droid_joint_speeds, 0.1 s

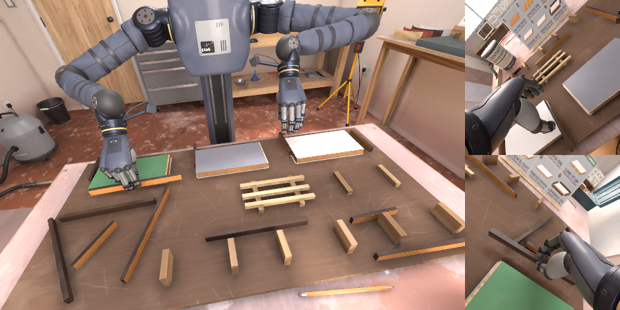R joints 47 60 -57 108 45 -62 44, 556 -285 67, 0 0 -100, 100 8 0, 5, tips 15 36 123, 23 56 125, 7 56 125, -10 42 56, -22 42 51. L joints 81 60 -92 135 44 -73 74, 445 176 127, 0 -1 -100, -99 14 0, 70, tips 15 -5 124, 21 -89 125, 4 -90 125, -12 -90 121, -27 -90 109. Torso joints 633. Base. Camera 1009 -45 482, -78 7 -63, 14 99 -6

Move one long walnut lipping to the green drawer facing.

[-0.18, 0.40, 0.10, -0.24, 0.30, 0.43, -0.29, 1.00, 0.000, 0.000, 0.000, 0.000, 0.000, 0.000, 0.000, 0.000, 0.000, 0.000, 0.000, 0.000, 0.000, 0.000, 0.000, 0.00, 0.00, 0.00, 0.01, 0.00, -0.01, 0.01, 0.27, 0.000, 0.000, 0.000, 0.000, 0.000, 0.000, 0.000, 0.000, 0.000, 0.000, 0.000, 0.000, 0.000, 0.000, 0.000, 0.000, 0.000, 0.000, 0.00]
